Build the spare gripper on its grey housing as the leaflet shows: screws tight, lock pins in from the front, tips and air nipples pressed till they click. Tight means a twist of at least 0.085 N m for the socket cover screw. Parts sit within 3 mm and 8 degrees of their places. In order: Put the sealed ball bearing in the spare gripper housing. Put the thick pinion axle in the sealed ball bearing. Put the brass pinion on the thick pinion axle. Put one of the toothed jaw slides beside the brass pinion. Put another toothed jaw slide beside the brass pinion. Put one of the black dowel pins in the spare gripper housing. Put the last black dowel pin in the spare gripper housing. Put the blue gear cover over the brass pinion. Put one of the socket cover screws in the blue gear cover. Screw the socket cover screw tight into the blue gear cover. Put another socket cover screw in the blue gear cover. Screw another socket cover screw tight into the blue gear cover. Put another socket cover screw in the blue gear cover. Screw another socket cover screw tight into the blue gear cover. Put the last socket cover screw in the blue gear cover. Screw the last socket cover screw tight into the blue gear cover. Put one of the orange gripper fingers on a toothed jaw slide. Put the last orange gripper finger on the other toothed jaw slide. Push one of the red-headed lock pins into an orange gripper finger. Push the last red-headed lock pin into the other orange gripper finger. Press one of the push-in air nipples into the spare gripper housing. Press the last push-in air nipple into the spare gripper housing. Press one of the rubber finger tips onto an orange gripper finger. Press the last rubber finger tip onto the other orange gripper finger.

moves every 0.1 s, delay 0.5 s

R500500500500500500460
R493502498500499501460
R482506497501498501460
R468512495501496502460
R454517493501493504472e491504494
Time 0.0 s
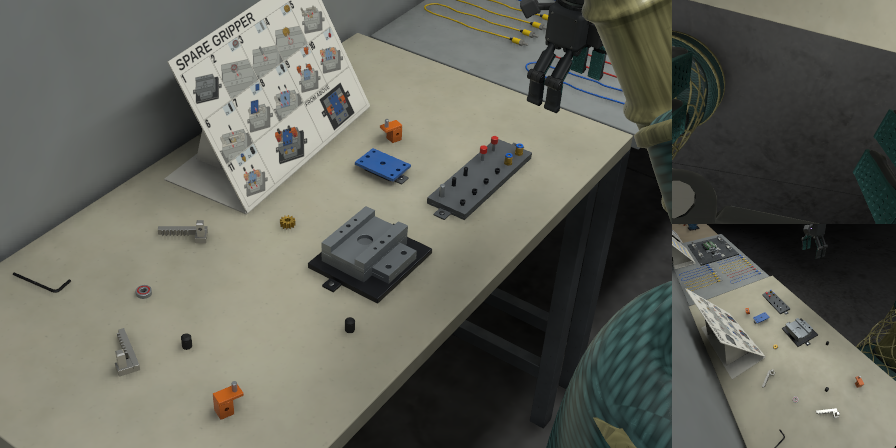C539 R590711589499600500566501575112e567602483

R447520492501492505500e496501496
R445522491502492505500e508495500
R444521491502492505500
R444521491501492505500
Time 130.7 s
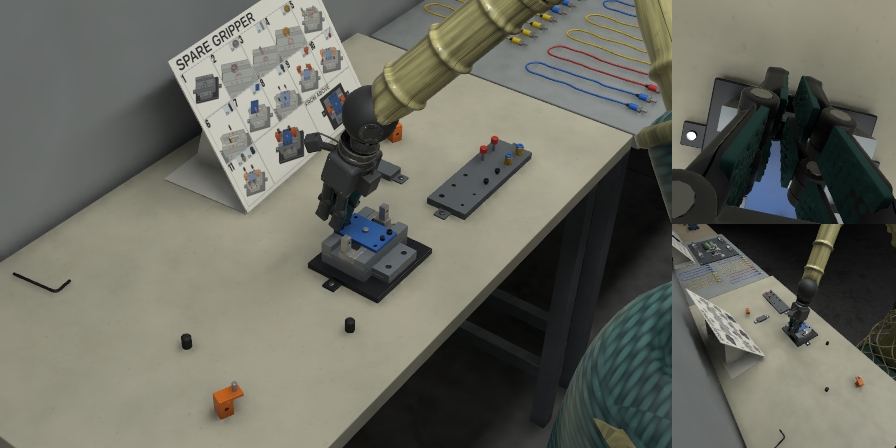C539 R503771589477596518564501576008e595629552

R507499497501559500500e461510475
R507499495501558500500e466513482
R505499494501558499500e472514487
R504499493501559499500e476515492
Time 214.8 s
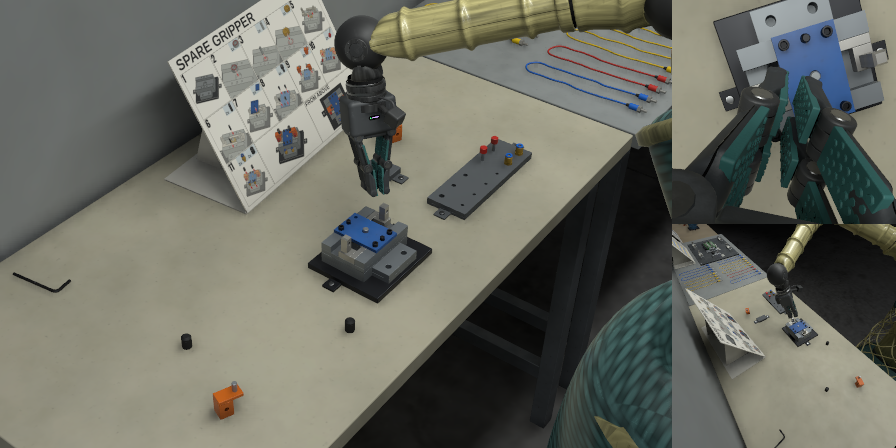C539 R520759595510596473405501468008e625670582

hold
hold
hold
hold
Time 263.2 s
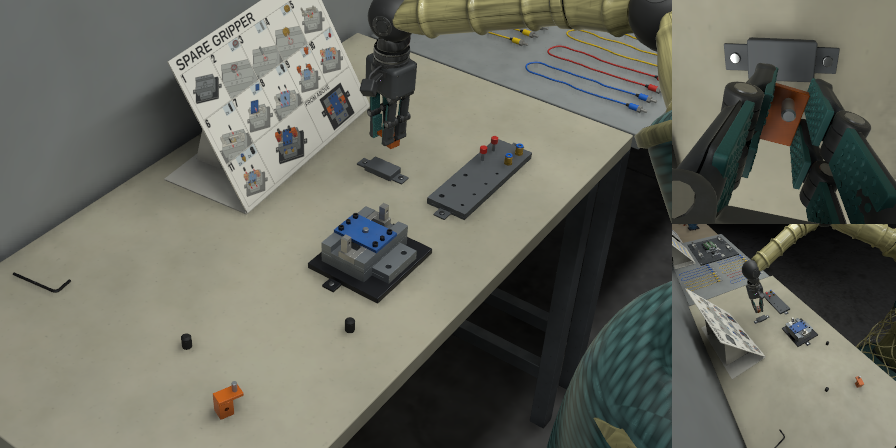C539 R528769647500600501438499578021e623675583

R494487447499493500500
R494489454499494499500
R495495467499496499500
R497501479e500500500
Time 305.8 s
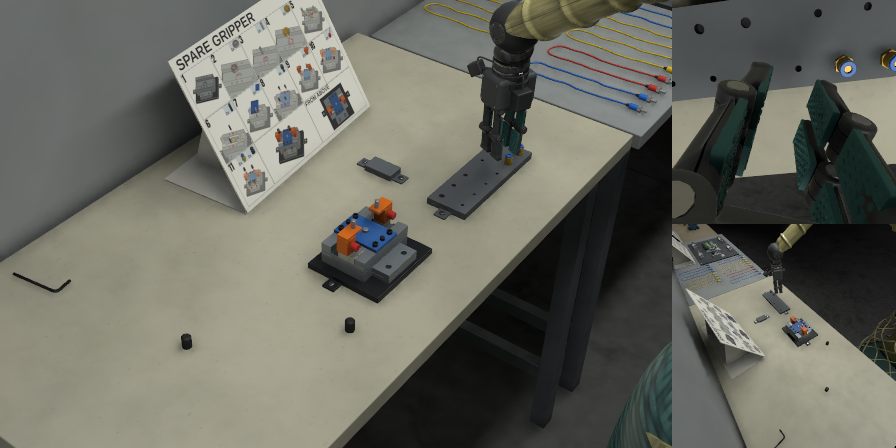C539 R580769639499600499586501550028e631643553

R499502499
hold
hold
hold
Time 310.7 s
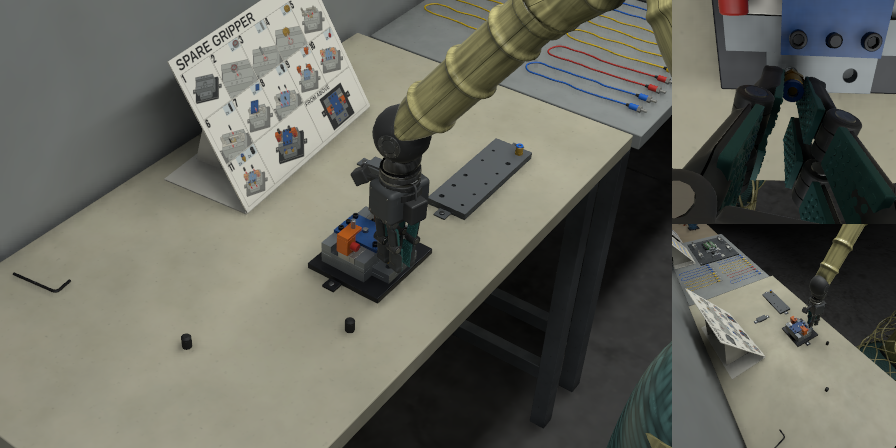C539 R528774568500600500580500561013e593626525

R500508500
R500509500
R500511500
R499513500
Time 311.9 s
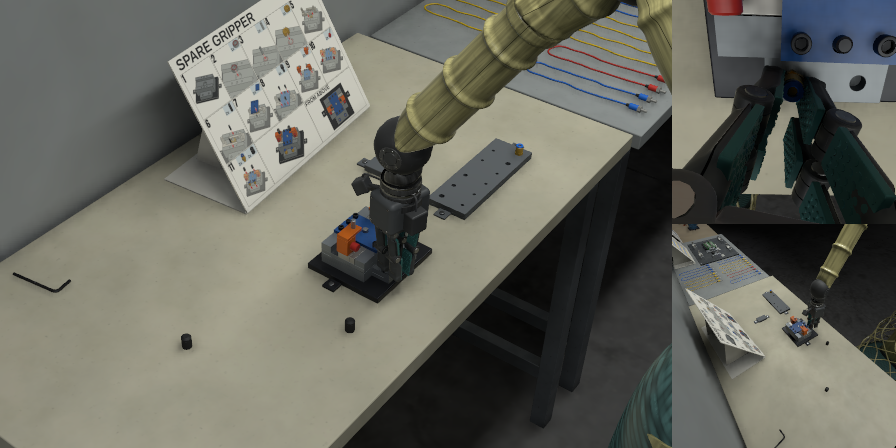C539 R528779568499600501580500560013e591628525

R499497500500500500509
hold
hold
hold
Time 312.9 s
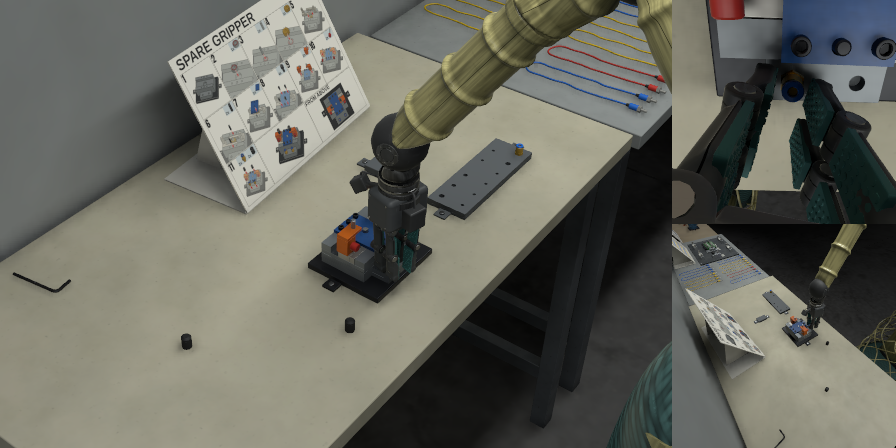C539 R528778568500600500580500561022e591628526

R515481519
R528489536
R535498546500500500500
R537502548
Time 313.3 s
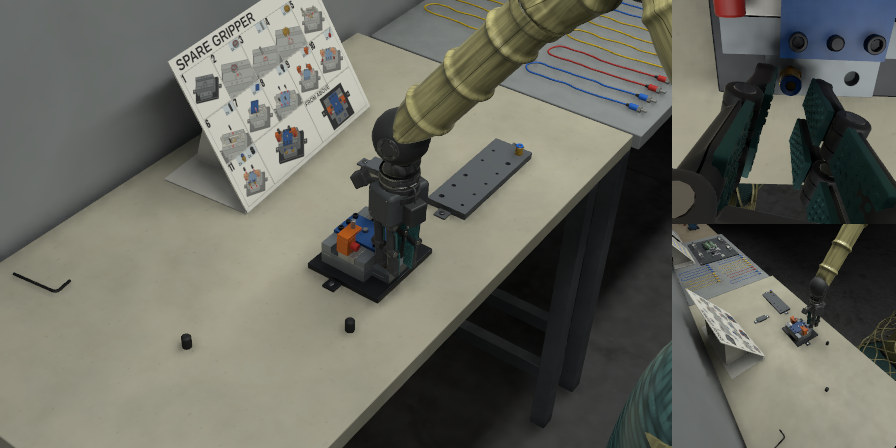C539 R528775568500600500580500561022e592627525

R538504547e530513525
R537504547e530514525
R537504547
R537503547
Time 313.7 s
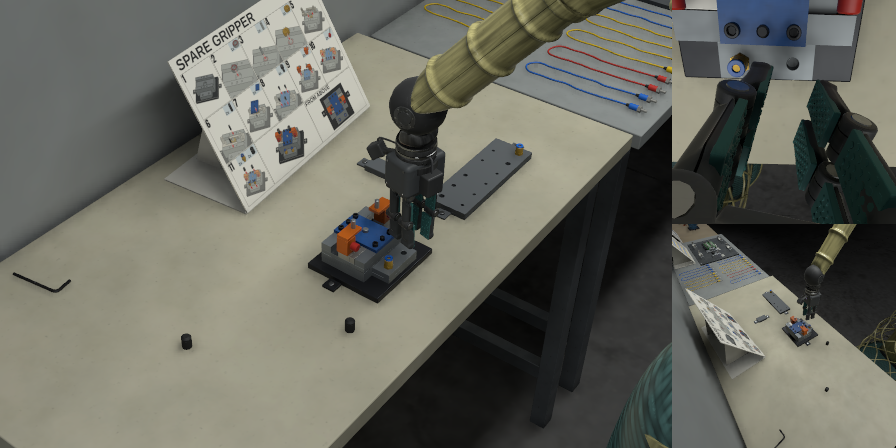C539 R536767579500600500580500561028e601624527

R537504547
R537504547
R537503548
R537504548e525522519
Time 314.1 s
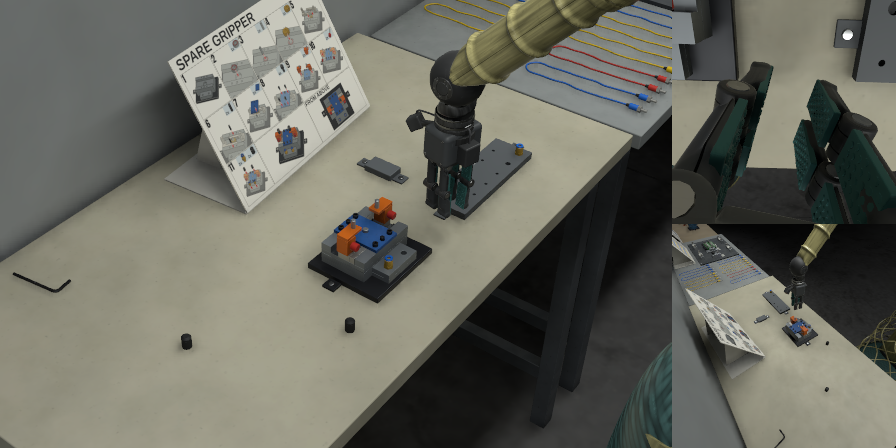C539 R553769600500600499580500561028e615629538

R536504547
R536503546
R534503543
R530505537
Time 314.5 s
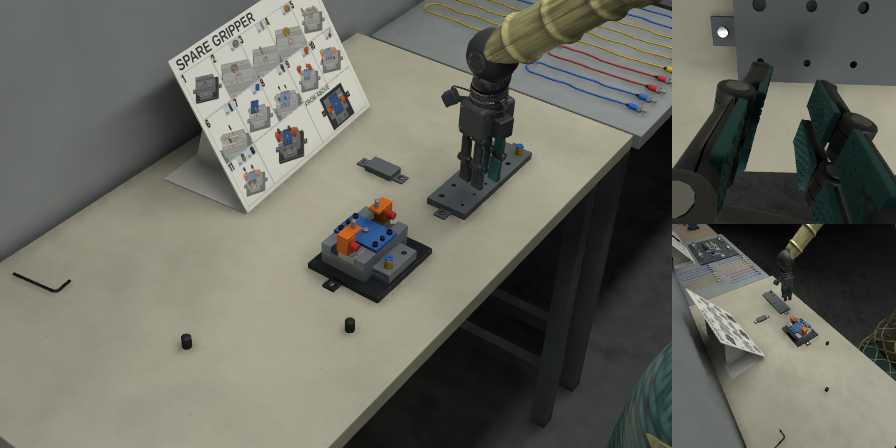C539 R569771622500600499580500561028e626637548

R520506527
R511507515
R503506505
R500504501
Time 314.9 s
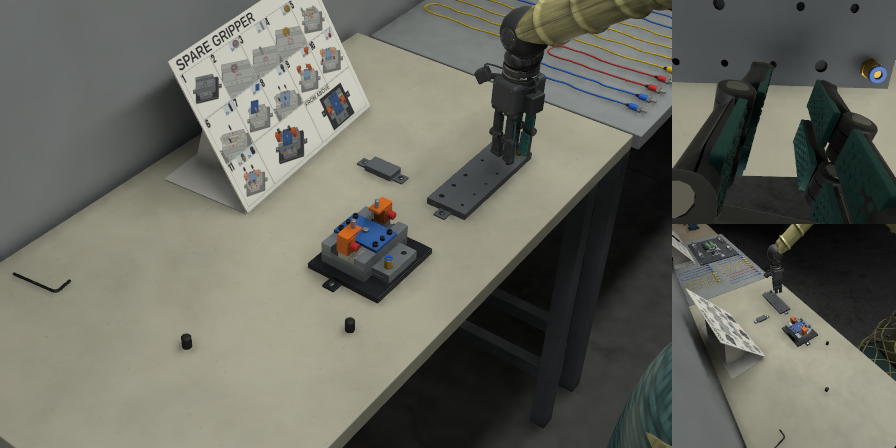C539 R585773643500600499580501561028e636648556

hold
R500500499
hold
hold
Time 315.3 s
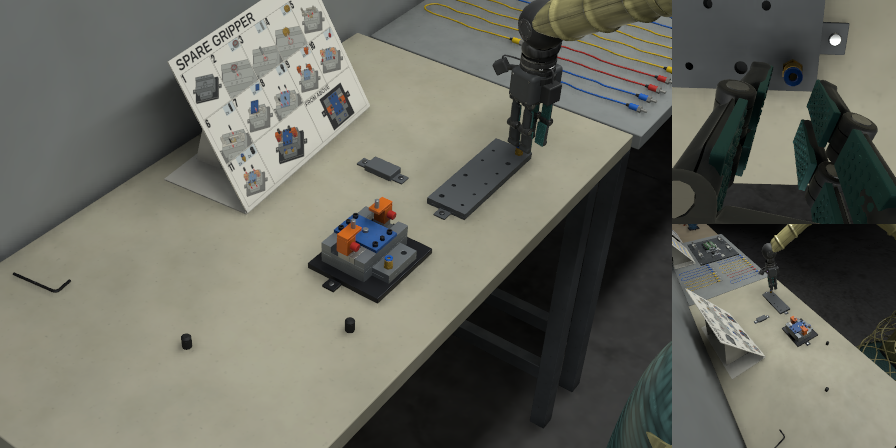C539 R593775653500600499580501560028e639656561

hold
hold
R499505500
R499511499
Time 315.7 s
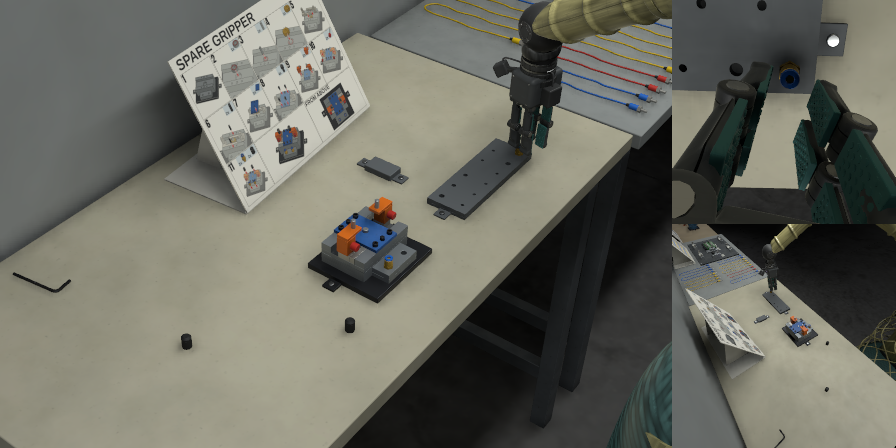C539 R594777654500600500580500560028e639657562

R499513499
R500512499
R500507499
hold
hold
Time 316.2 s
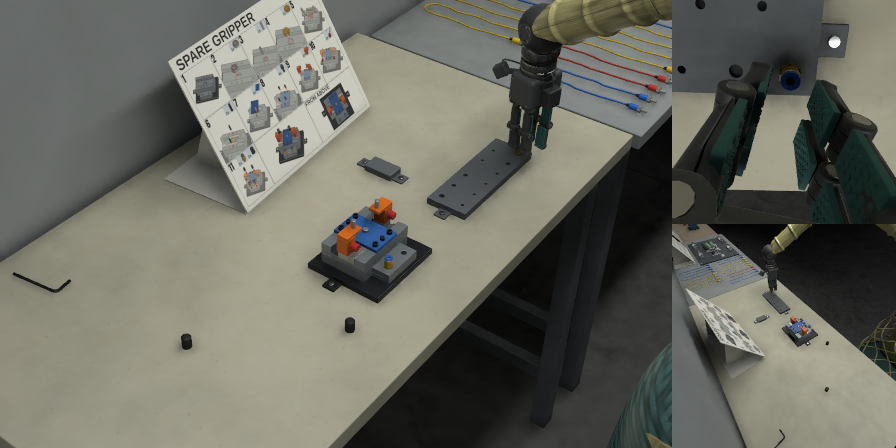C539 R593778654500600500580500560028e639657562

R500498500500500500472
R500499500
hold
hold
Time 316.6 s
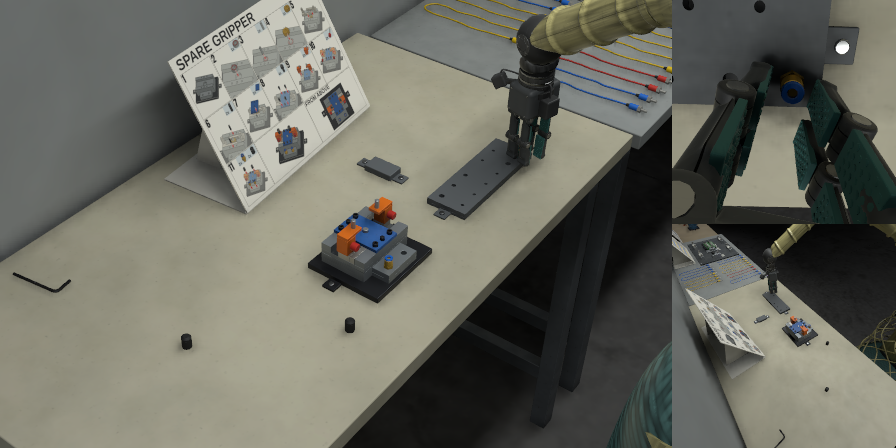C539 R593783654500600500580500560028e638660563

hold
hold
R500495499
R499489498
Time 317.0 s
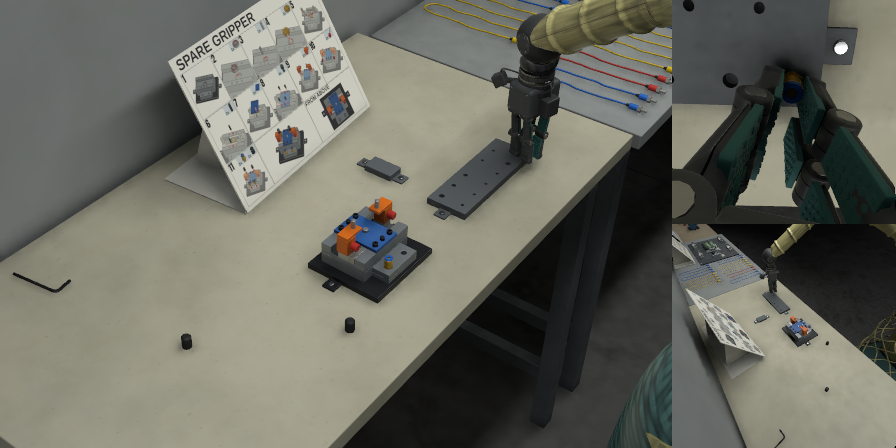C539 R593782654500600500580500560013e638660563

R494484492
R488482484e501483491
R476485470e495477487
R466489457
R462490452
R461490450
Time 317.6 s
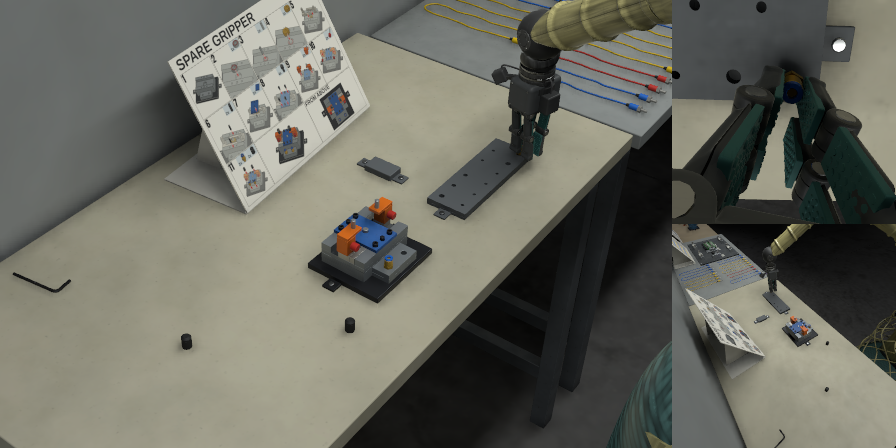C539 R593780653500600500580500560013e638659563

R461490450
R461491450e480477480
R461491451
R461491450
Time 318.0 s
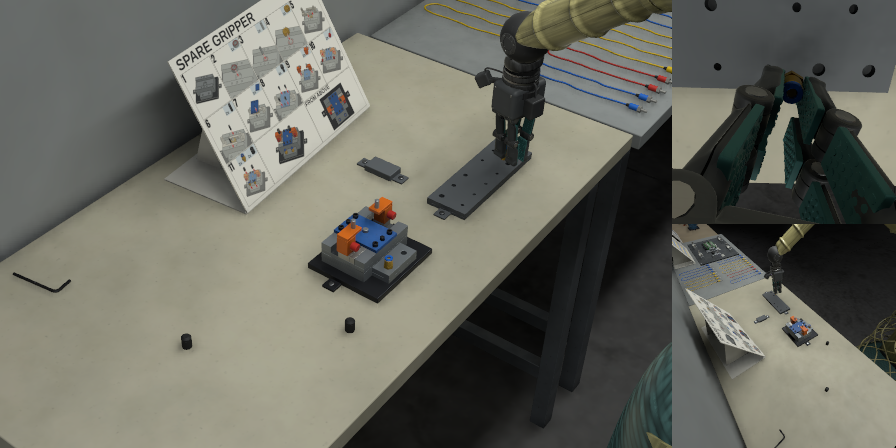C539 R582774639500600500580500560013e635649557

R461491451
R461491451
R461491451
R463492452e477486478
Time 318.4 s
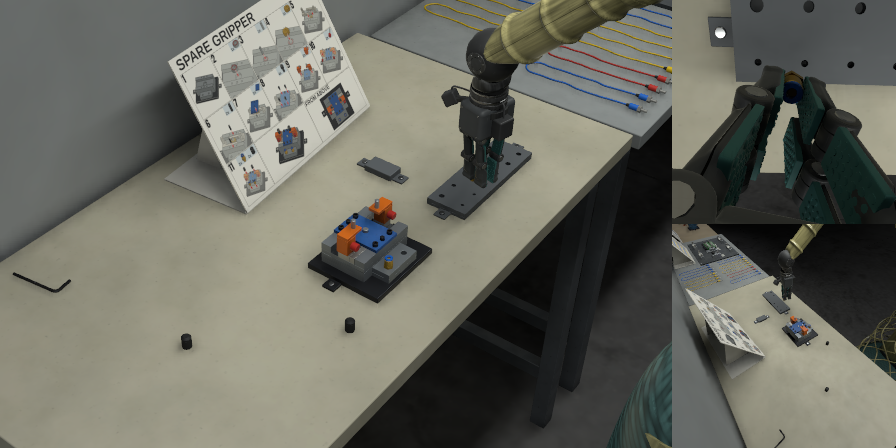C539 R567771619500600501580499560013e626637547

R467502457
R473512466
R484519481
R495520494
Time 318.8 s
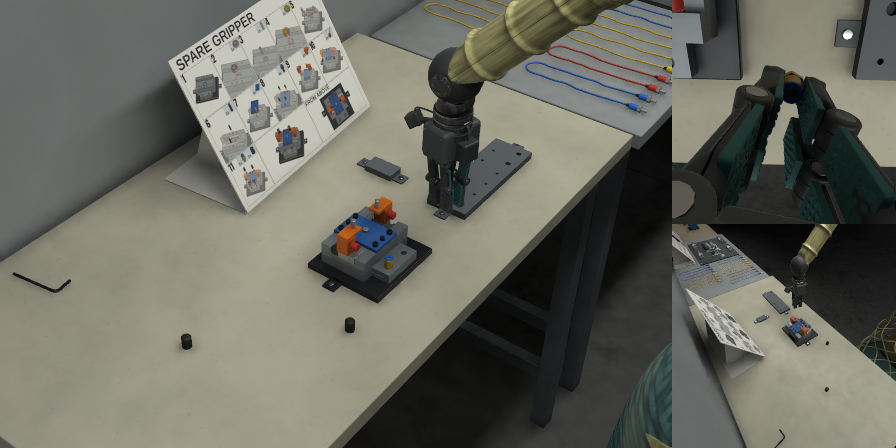C539 R548766595500600501580499560013e614628536

R500514499
R500507500
hold
hold
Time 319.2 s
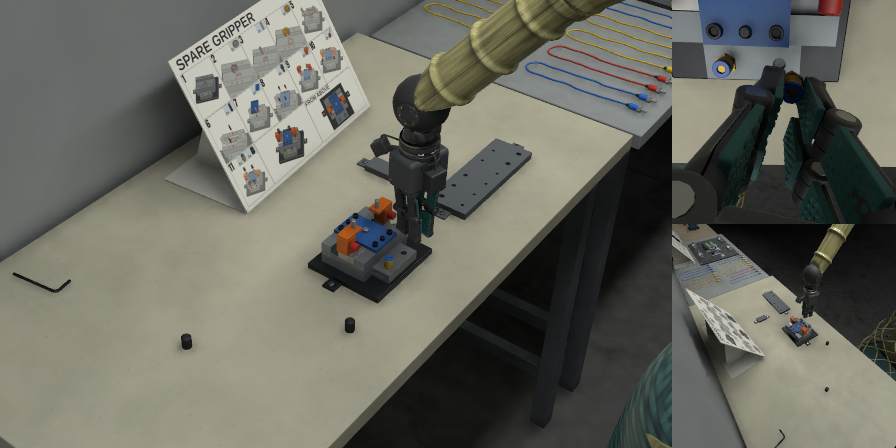C539 R536768578501600500580499560013e602624528

hold
hold
R500500500
R500501500
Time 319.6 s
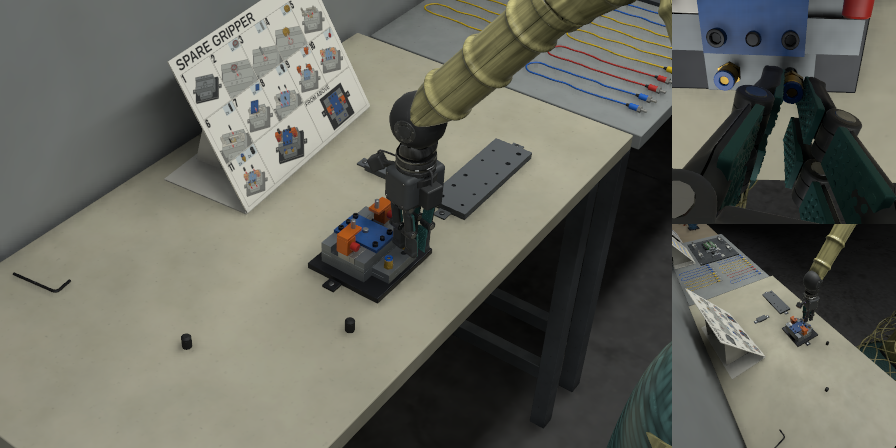C539 R534774577500600500580500560013e599627529

R500504500
R500508500
R500508500
R500507500
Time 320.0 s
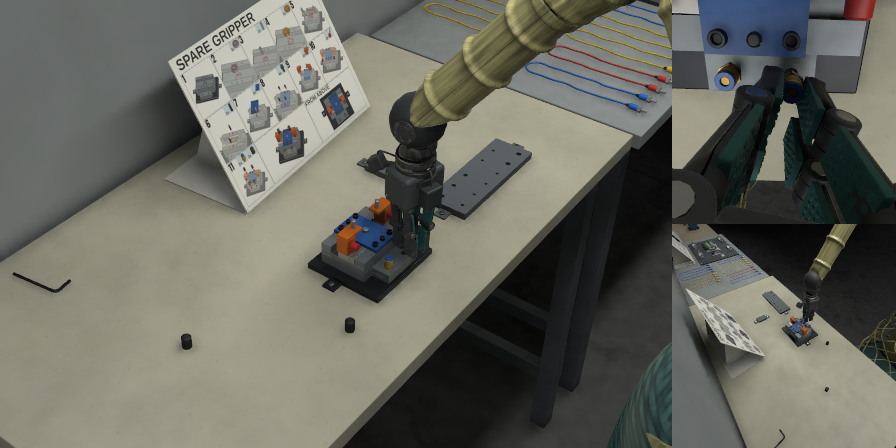C539 R534774577500600500580500561013e599627529

R500507499
R500509499
R500511500
R500514500
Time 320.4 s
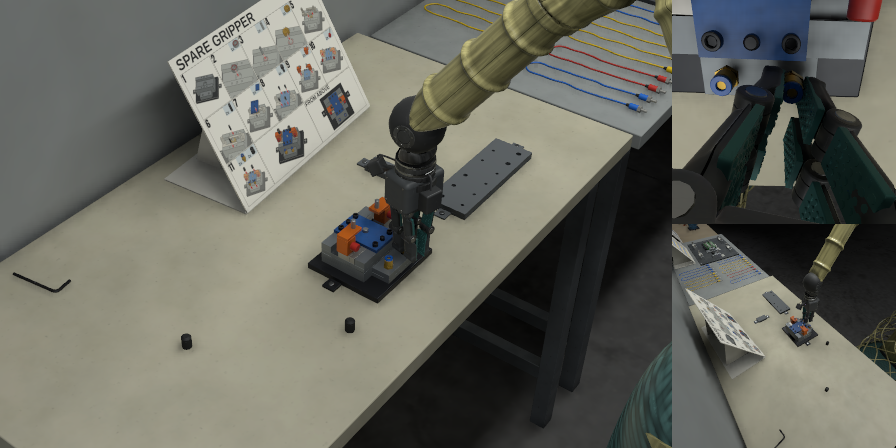C539 R534777577500600500580500561013e598628530

R500511500
R500506500
R500501500
R500498500
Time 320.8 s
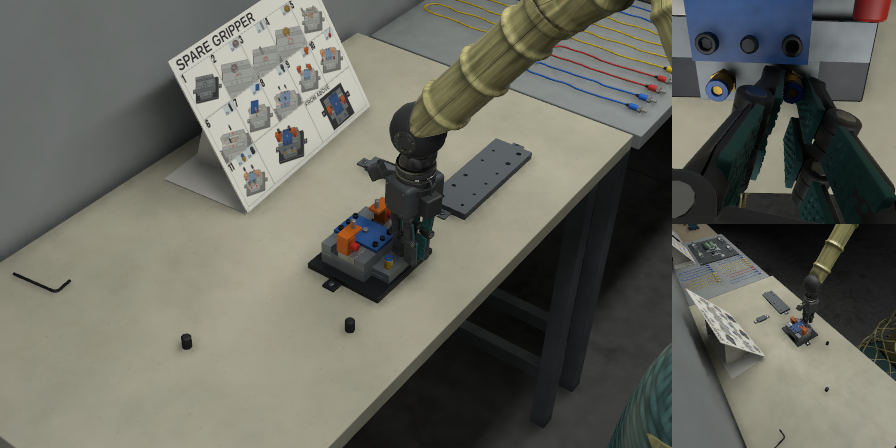C539 R534778577500600501580500560013e597629531

R500497500
hold
hold
R499497500501500500510
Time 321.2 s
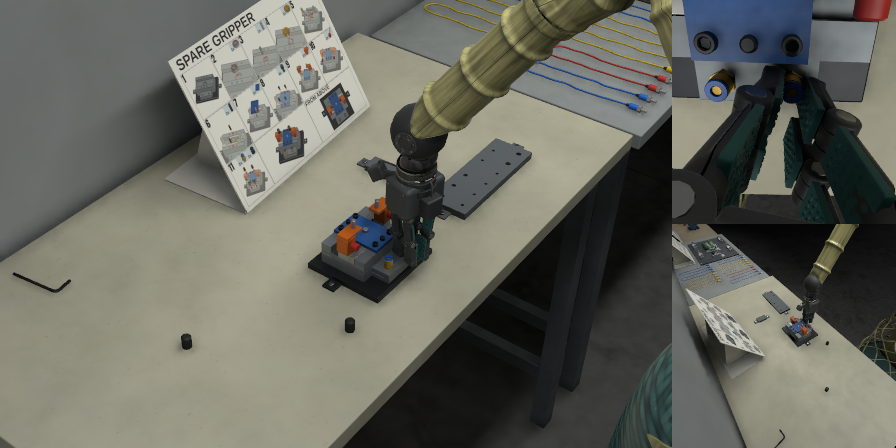C539 R534779577499600501580500560013e597629530

R499497500501500501509
hold
R501500499500500500500
hold
hold
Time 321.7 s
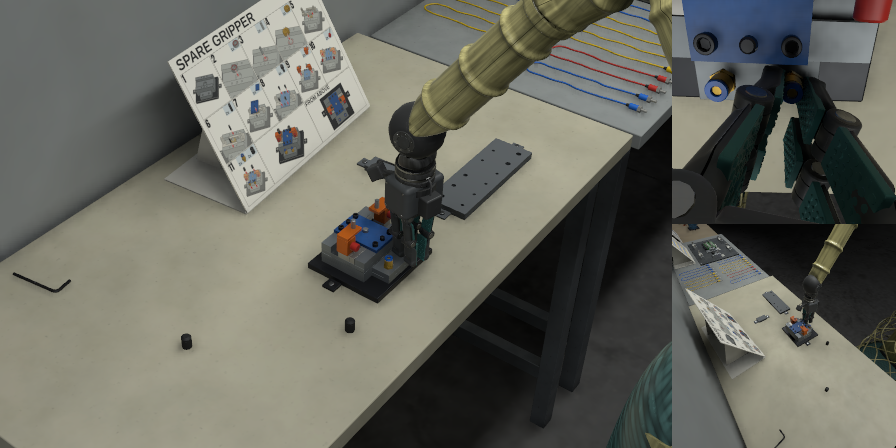C539 R534779577500600500580500561013e597630531

hold
R500495500
R500489500
R500481499
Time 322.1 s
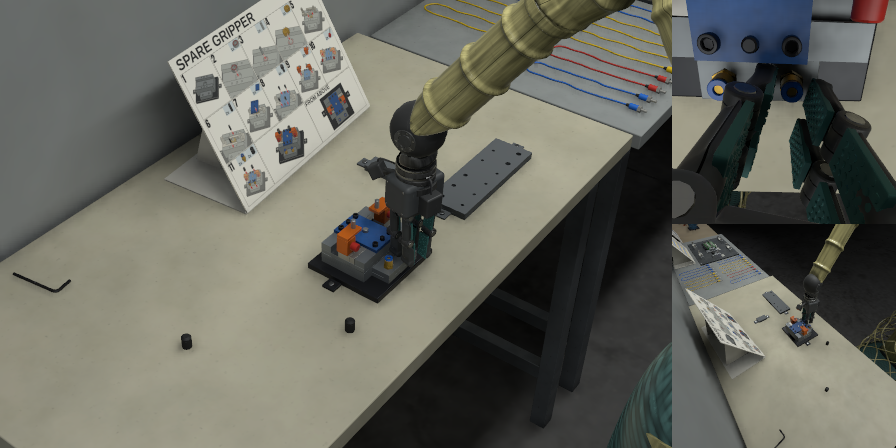C539 R534778577500600500580500561022e597629530

R500473499
R499460499e517482489
R494453498500500500512e518480486
R477465490500498500500
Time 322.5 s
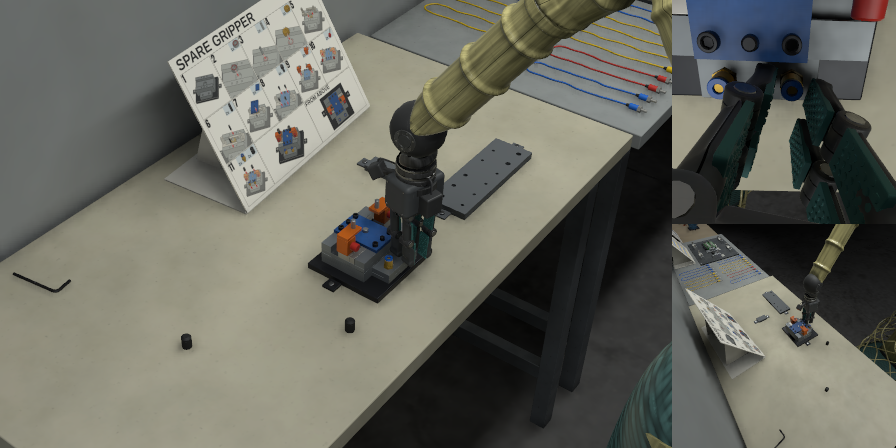C539 R534777577500600500580500561022e597629530

R458484482499496499500
R447502477499496499500
R445510477500496500500
R447511476500496500500
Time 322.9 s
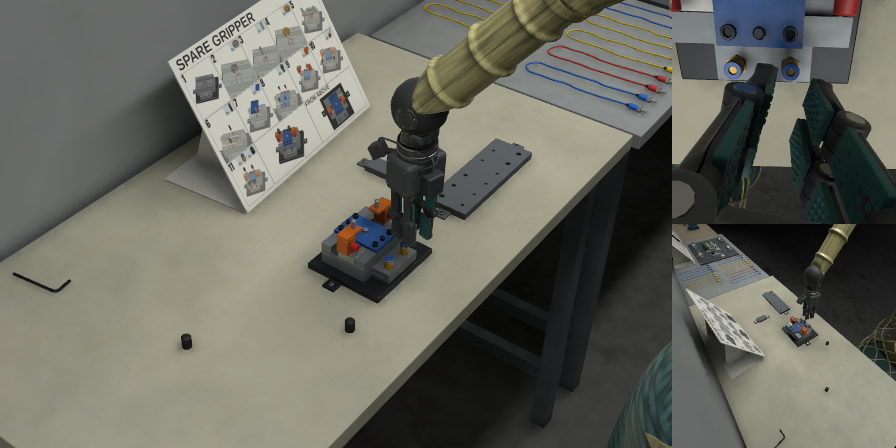C539 R534765577500600500580500561022e602622526

R447510476500496501500
R446511476500495501500
R445511476500495501500e465522493
R446511476500496501500e465523492
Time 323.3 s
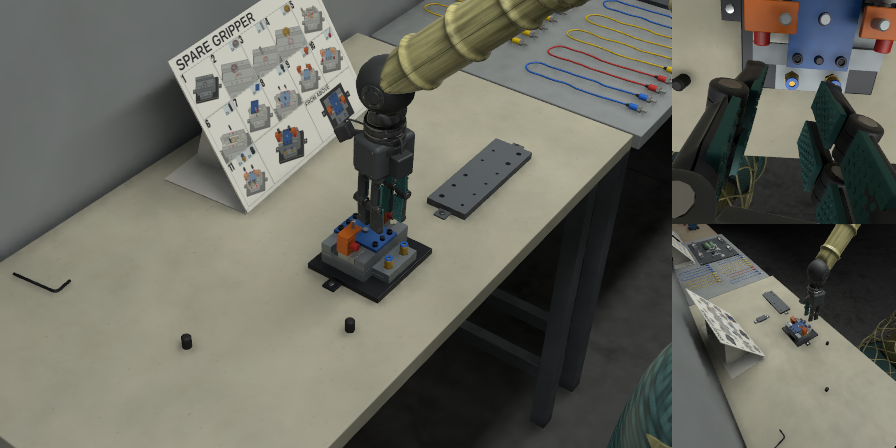C539 R518756570500600500577500564034e596621520

R447511477500496500500e465524491
R447511477500495500500
R446511476500495501500
R446511476501496501500
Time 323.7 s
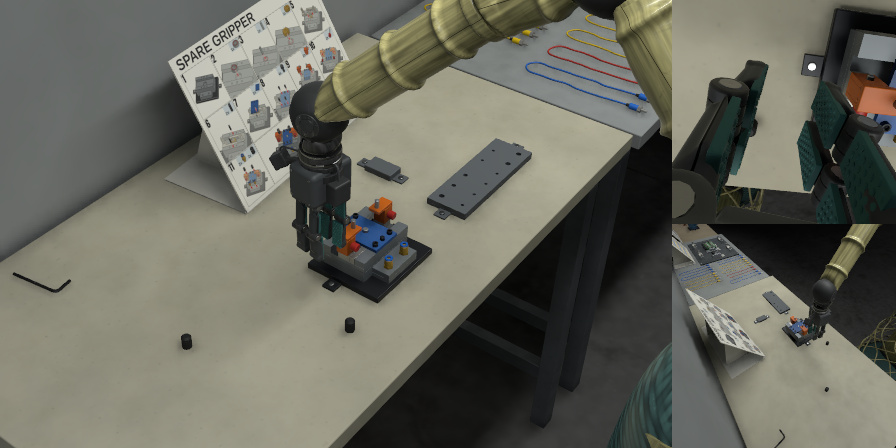C539 R495761559500600500572500569034e578629516

R448511477501496501500
R454516480500496501500
R464521485500497501500
R479522492
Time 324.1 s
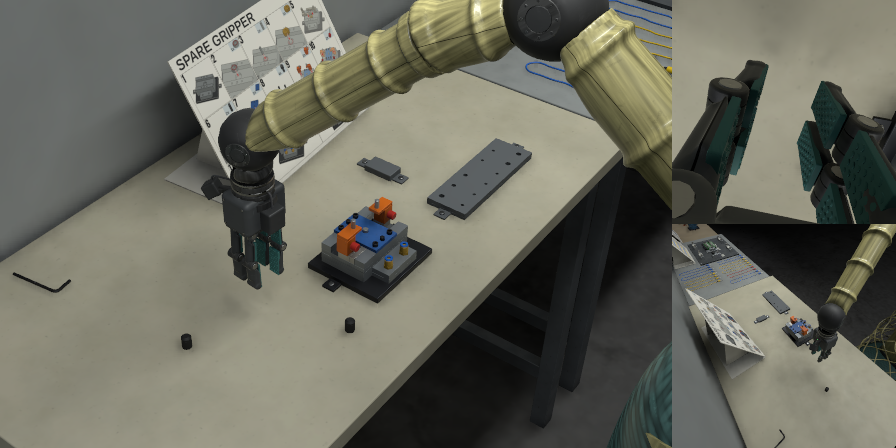C539 R471765548501600500567500574034e562640512

R492518497
R499511500
R501506500
hold
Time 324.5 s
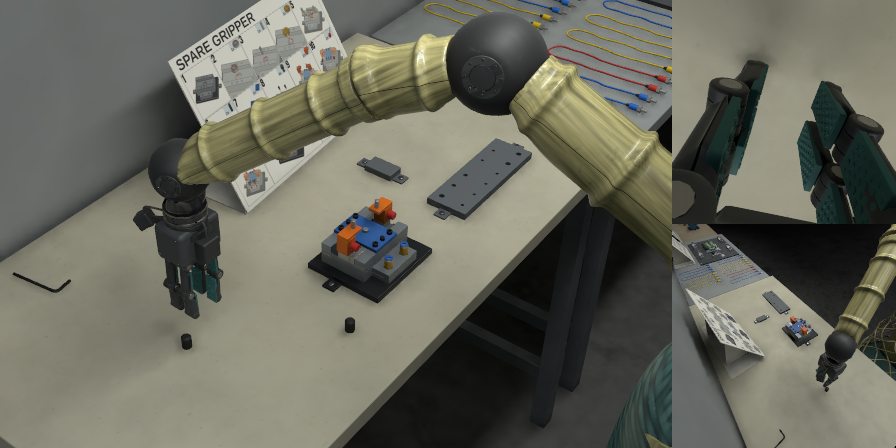C539 R449771538501600500563499578034e547654505

hold
hold
hold
R500500500
